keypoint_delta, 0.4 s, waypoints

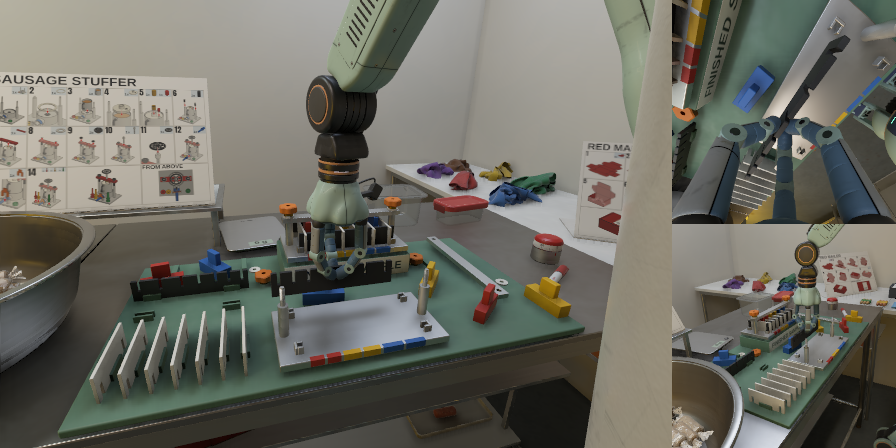R 3 259 487, -2 100 1, 27 1 -96, 3, tips 0 -12 147, 6 5 146, -7 5 146. Base. Camera 1225, 1 35 94, 100 -2 0

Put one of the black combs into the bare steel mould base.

R524525499504501496501501505t500510496i491493494m509493494 B500500500
